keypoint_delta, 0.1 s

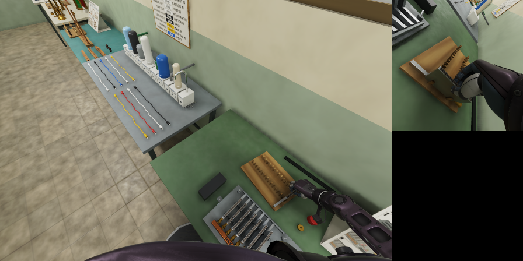R 445 722 186, 15 99 9, -50 0 87, 5, tips 13 33 103, 18 50 104, 4 50 103, -9 34 55, -18 32 50. Base. Camera 795, 0 80 59, 100 0 0

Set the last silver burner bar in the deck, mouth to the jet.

R500493501498499503503499495t501511495i500495498m500495498r500500500l501500500
